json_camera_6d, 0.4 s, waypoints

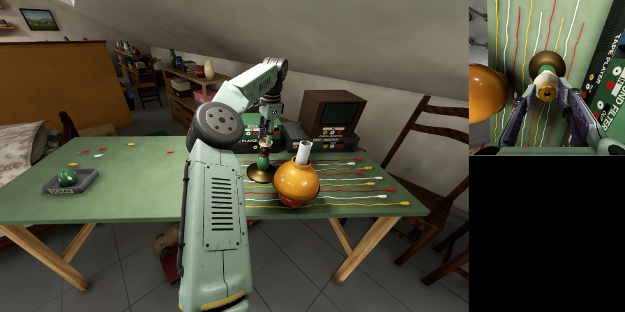R 128 -76 700, 0 82 58, -22 -56 80, 40. Base. Camera 1313, 0 -82 -58
{"arm": {"position": [0.128, -0.076, 0.700], "rotation": [-0.975, 0.129, -0.181, -0.222, -0.563, 0.796], "gripper": 0.040}, "base": [0.000, 0.000, 0.000]}

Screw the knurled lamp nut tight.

{"arm": {"position": [0.128, -0.076, 0.700], "rotation": [-1.000, -0.010, 0.015, 0.018, -0.578, 0.816], "gripper": 0.021}, "base": [0.000, 0.000, 0.000]}
